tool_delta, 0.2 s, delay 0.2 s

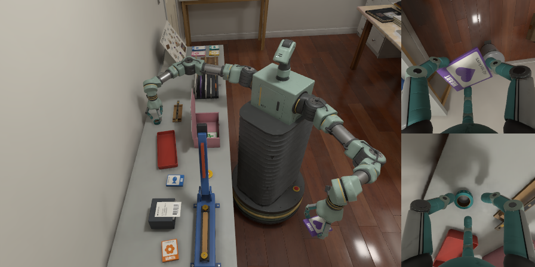R -361 1131 1346, 0 100 0, 100 0 4, 57, tips 0 -37 146, 32 18 146, -32 18 146. L 398 1028 518, -10 99 1, 96 10 27, 77, tips 0 45 147, 41 -24 146, -40 -24 146. Base. Camera 1175, -5 69 72, 100 7 0

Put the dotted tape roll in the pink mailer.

R489493526500500500501i500500500m499500500 L500500500500500500485t500496500i484504497m516504497
